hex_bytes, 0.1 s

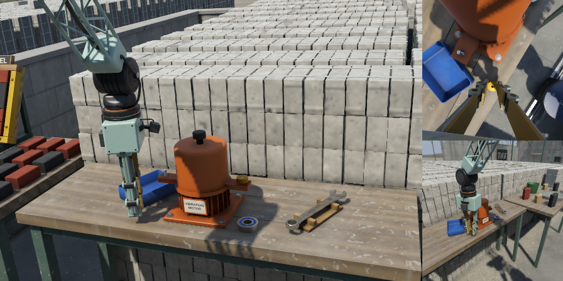R -236 555 1081, 0 100 0, 2 0 -100, 27. Camera 1402, -2 34 94, 100 7 0

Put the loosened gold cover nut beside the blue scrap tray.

8078048507F57FD7F7C04
